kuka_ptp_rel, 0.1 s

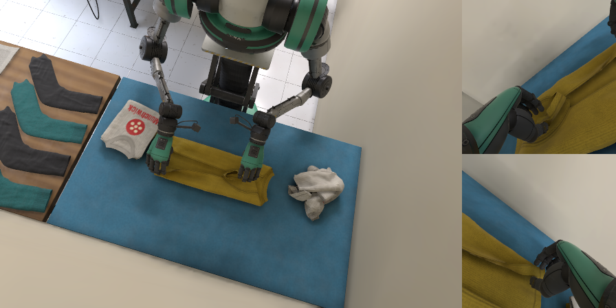R joints 19 24 -31 108 -5 -61 41, 552 -126 35, 31 1 -95, 95 0 31, 23, tips 15 28 124, 21 66 126, 4 65 126, -14 70 123, -29 68 110. L joints 3 28 -23 124 -7 -62 39, 482 161 41, 31 0 -95, -95 -1 -31, 24, tips 15 -28 125, 21 -66 126, 3 -68 127, -14 -68 123, -29 -68 110. Torso joints 267. Base. Camera 807 115 1031, -36 -2 -93, -28 96 9

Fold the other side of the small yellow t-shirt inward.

R: PTP_REL {A1 0.04, A2 0.00, A3 0.06, A4 0.23, A5 0.38, A6 -0.55, A7 -0.15}
R: GRIP(41.5)
R: SET_middle({middle_x 0.0, middle_y 2.1, middle_z 0.1})
R: SET_little({little_x 0.3, little_y 1.6, little_z -0.3})
L: PTP_REL {A1 0.13, A2 0.04, A3 0.11, A4 0.13, A5 0.75, A6 -0.72, A7 -0.27}
L: GRIP(42.0)
L: SET_little({little_x 1.0, little_y -1.6, little_z -0.4})
